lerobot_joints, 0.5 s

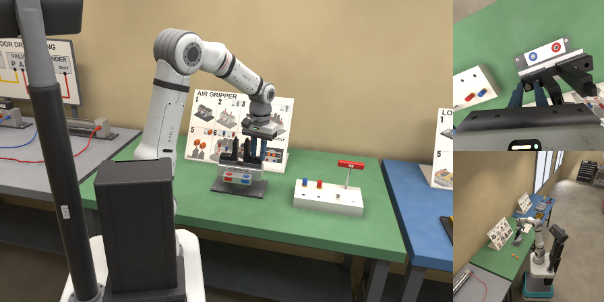R joints 52 12 110 0 58 167, 340 -357 140, 0 -1 -100, 63 78 -1, 22. Torso joints 455. Base. Camera -727 -76 678, 89 -14 -43, -15 -99 2
{"j1.pos": 51.7, "j2.pos": 12.0, "j3.pos": 110.2, "j4.pos": -0.4, "j5.pos": 57.5, "j6.pos": 167.3, "grip.pos": 20, "t1.pos": 455.0, "forward.pos": 0.0, "left.pos": 0.0, "turn_left.pos": 0.0}

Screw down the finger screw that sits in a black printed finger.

{"j1.pos": 51.9, "j2.pos": 11.9, "j3.pos": 110.4, "j4.pos": -0.2, "j5.pos": 57.3, "j6.pos": 129.4, "grip.pos": 18, "t1.pos": 455.0, "forward.pos": 0.2, "left.pos": 0.0, "turn_left.pos": 0.0}
